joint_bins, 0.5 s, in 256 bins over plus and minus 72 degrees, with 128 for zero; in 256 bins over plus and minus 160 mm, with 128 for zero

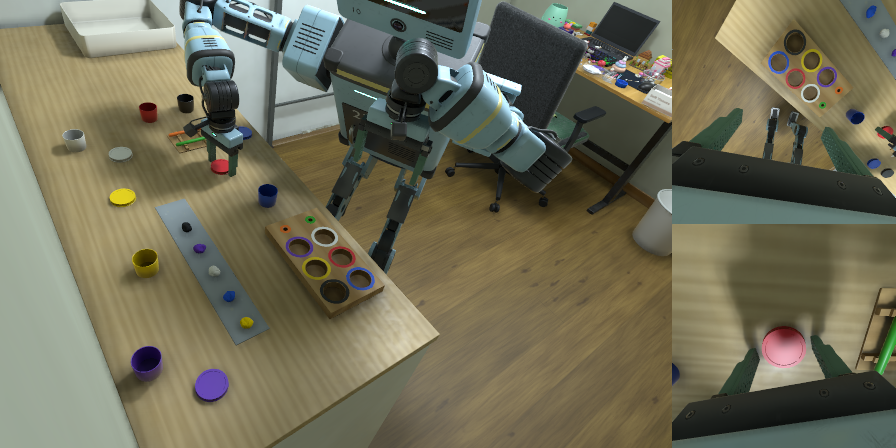R joints -18 112 37 128 91 -70 67, 399 -344 13, 1 -1 -100, -24 -97 1, 72. L joints 138 25 -70 91 -74 115 -107, 486 112 282, 0 0 -100, 0 -100 0, 110. Torso joints 324. Base. Camera 1192 250 791, -69 -21 -70, -43 89 16

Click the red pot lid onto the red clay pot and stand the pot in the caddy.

131 127 129 129 130 125 127 103 128 128 128 128 128 128 128 255 128 128 128 128
